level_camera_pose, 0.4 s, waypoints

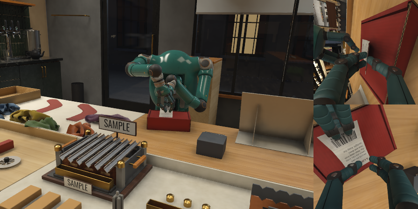R 81 411 1400, 34 94 3, 84 -29 -46, 16, tips 0 -17 145, 12 16 147, -12 16 147. L 78 411 1487, -13 52 -85, 2 85 52, 0, tips 0 11 144, 12 -4 146, -12 -5 146. Base. Camera 530, 1 26 96, 100 -4 0
R520603600534594503584471454016t500500500i500500500m500500500 L519603622487552415502585552000t500500500i500500500m500500500 B500500500

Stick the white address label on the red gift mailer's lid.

R520611600534594503584471454016t500499501i500499500 Lt500497499i500502500m500501500
